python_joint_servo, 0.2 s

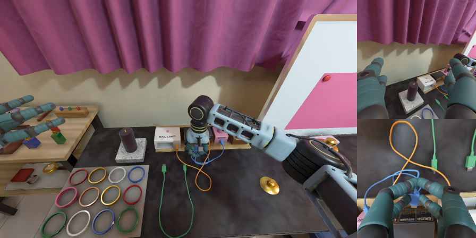R joints 72 21 -75 86 75 -99 -29, 486 -56 73, -4 -1 -100, -2 100 -1, 0, tips 19 -2 127, 19 8 128, -19 10 130, -19 -17 130. L joints -15 32 64 142 -80 69 -99, 385 340 359, 88 -48 -7, -46 -87 16, 112, tips 19 66 131, 19 -66 131, -19 -66 131, -19 66 131. Torso joints 549. Base. Camera 137 4 558, 75 3 -66, 4 -100 0
right.servo_j([1.261, 0.365, -1.301, 1.499, 1.302, -1.723, -0.512])
right.gripper.move(0.000)
right.move_thumb(0.019, -0.002, 0.127)
right.move_index(0.019, 0.008, 0.128)
right.move_middle(-0.019, 0.010, 0.130)
right.move_ring(-0.019, -0.017, 0.130)
left.servo_j([-0.265, 0.554, 1.113, 2.481, -1.396, 1.197, -1.726])
left.gripper.move(0.112)
left.move_thumb(0.019, 0.066, 0.131)
left.move_index(0.019, -0.066, 0.131)
left.move_middle(-0.019, -0.066, 0.131)
left.move_ring(-0.019, 0.066, 0.131)
torso.move(0.549)
base.move(0.000, 0.000, 0.000)

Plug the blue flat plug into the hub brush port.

right.servo_j([1.268, 0.241, -1.347, 1.258, 1.287, -1.670, -0.848])
right.move_thumb(0.019, 0.025, 0.106)
right.move_index(0.019, -0.031, 0.093)
right.move_middle(-0.019, -0.033, 0.092)
right.move_ring(-0.019, 0.028, 0.094)
left.servo_j([-0.265, 0.553, 1.113, 2.481, -1.395, 1.198, -1.727])
